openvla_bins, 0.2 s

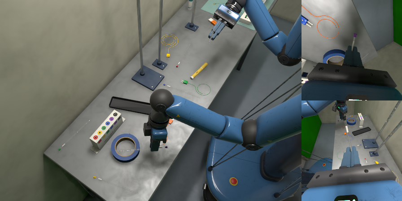R 256 -268 1039, -59 81 4, -80 -59 14, 4. L 13 171 925, -10 76 64, 17 65 -74, 4. Base. Camera 946, -1 -54 -84

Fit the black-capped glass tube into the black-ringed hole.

128 128 128 128 128 128 16 128 128 128 128 128 128 15 136 177 114
